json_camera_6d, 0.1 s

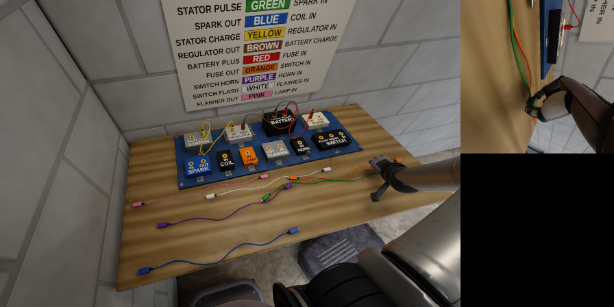R 545 67 693, 62 36 70, -23 -76 60, 4, tips 13 27 104, 14 50 105, 6 37 57, -8 34 51. Base. Head -14 52. Camera 613, 0 -62 -78
{"arm": {"position": [0.545, 0.067, 0.693], "rotation": [-0.748, 0.536, 0.391, -0.232, -0.764, 0.602], "gripper": 0.004, "thumb": [0.013, 0.027, 0.104], "index": [0.014, 0.050, 0.105], "middle": [0.006, 0.037, 0.057], "ring": [-0.008, 0.034, 0.051]}, "base": [0.000, 0.000, 0.000], "head": [-0.248, 0.899]}

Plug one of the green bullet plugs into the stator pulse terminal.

{"arm": {"position": [0.544, 0.056, 0.678], "rotation": [-0.748, 0.535, 0.392, -0.231, -0.764, 0.603], "gripper": 0.000, "thumb": [0.014, 0.031, 0.103], "index": [0.014, 0.045, 0.104], "middle": [0.006, 0.036, 0.057], "ring": [-0.008, 0.034, 0.050]}, "base": [0.000, 0.000, 0.000], "head": [-0.248, 0.899]}
